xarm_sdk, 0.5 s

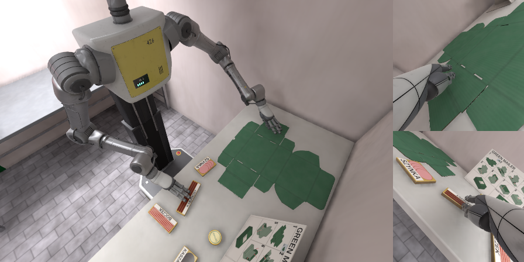R 351 -182 804, 13 4 -99, 96 25 14, 38, tips 30 104 101, 28 152 108, 5 165 110, -19 156 106. L 504 502 818, 7 -2 -100, -97 21 -7, 38, tips 30 -105 101, 28 -152 108, 5 -166 110, -19 -156 106. Base. Camera 725 -343 1723, -45 45 -77, 75 66 -5
right.set_servo_cartesian([351.3, -181.9, 803.8, 172.0, 0.0, 104.7])
right.set_gripper_position(312)
right.move_thumb(30.4, 104.4, 100.8)
right.move_index(28.5, 152.2, 108.3)
right.move_middle(4.8, 165.2, 110.2)
right.move_ring(-19.0, 156.0, 105.6)
left.set_servo_cartesian([504.4, 501.9, 817.6, -176.1, -0.2, -102.4])
left.set_gripper_position(310)
left.move_thumb(30.5, -104.9, 100.9)
left.move_index(28.2, -152.4, 108.1)
left.move_middle(4.8, -165.6, 110.1)
left.move_ring(-19.0, -156.1, 105.5)
base.move(0.0, 0.0, 0.0)

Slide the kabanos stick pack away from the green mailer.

right.set_servo_cartesian([365.6, -187.7, 773.6, 172.0, -0.1, 104.7])
right.set_gripper_position(314)
right.move_thumb(30.8, 104.2, 100.9)
right.move_index(28.8, 155.1, 104.4)
right.move_middle(4.9, 165.3, 110.1)
right.move_ring(-19.1, 155.7, 105.8)
left.set_servo_cartesian([503.7, 502.0, 818.1, -176.1, -0.2, -102.4])
left.set_gripper_position(312)
left.move_thumb(30.7, -104.9, 101.0)
left.move_index(29.1, -154.4, 105.3)
left.move_middle(4.9, -165.6, 110.0)
left.move_ring(-19.1, -155.7, 105.8)
base.move(0.1, 0.0, 0.0)
